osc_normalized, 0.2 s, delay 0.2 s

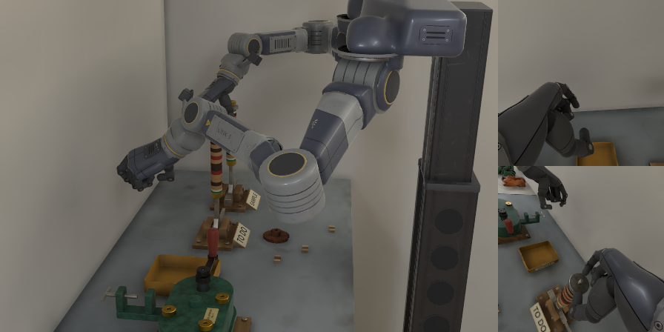R 426 -121 282, -15 21 -97, 81 58 0, 21, tips 17 22 106, 17 71 108, 6 45 63, -10 43 56, -22 42 51. L 523 153 253, 14 -48 -86, -96 -28 0, 24, tips 16 -19 106, 17 -74 108, 7 -43 74, -10 -40 66, -21 -39 59. Base. Camera 130 1460 782, 13 -93 -34, -99 -14 1

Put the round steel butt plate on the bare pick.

[0.000, 0.000, 0.000, 0.000, 0.000, 0.000, 0.48, -0.002, -0.025, 0.003, -0.001, 0.026, 0.004, 0.000, 0.000, 0.000, 0.000, 0.000, 0.000, 0.000, 0.000, 0.000, 0.000, 0.000, 0.000, 0.000, 0.000, 0.000, 0.49, 0.000, 0.000, 0.000, 0.000, 0.000, 0.000, 0.000, 0.000, 0.000, 0.000, 0.000, 0.000, 0.000, 0.000, 0.000, 0.000, 0.000, 0.000]
